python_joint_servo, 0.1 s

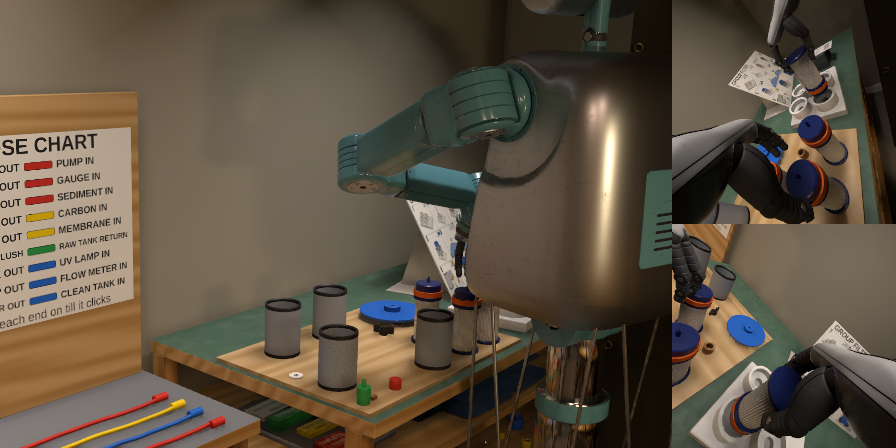R joints 12 48 -16 105 51 -62 -1, 452 -322 200, 0 0 -100, 92 39 0, 46, tips 15 16 124, 24 77 126, 7 77 125. L joints 68 8 -106 102 25 -69 82, 361 -80 173, 0 0 -100, -87 49 0, 77, tips 15 -1 124, 24 -93 126, 6 -93 125. Torso joints 489. Base. Camera -934 1183 658, 80 -56 -21, -57 -82 3
right.servo_j([0.213, 0.839, -0.273, 1.833, 0.882, -1.078, -0.022])
right.gripper.move(0.046)
right.move_thumb(0.015, 0.016, 0.124)
right.move_index(0.024, 0.077, 0.126)
right.move_middle(0.007, 0.077, 0.125)
left.servo_j([1.183, 0.135, -1.847, 1.784, 0.432, -1.205, 1.436])
left.gripper.move(0.077)
left.move_thumb(0.015, -0.001, 0.124)
left.move_index(0.024, -0.093, 0.126)
left.move_middle(0.006, -0.093, 0.125)
torso.move(0.489)
base.move(0.000, 0.000, 0.000)

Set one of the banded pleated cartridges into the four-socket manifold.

right.servo_j([0.213, 0.839, -0.273, 1.833, 0.882, -1.078, -0.021])
right.gripper.move(0.031)
right.move_thumb(0.016, 0.035, 0.121)
right.move_index(0.023, 0.066, 0.124)
right.move_middle(0.006, 0.067, 0.123)
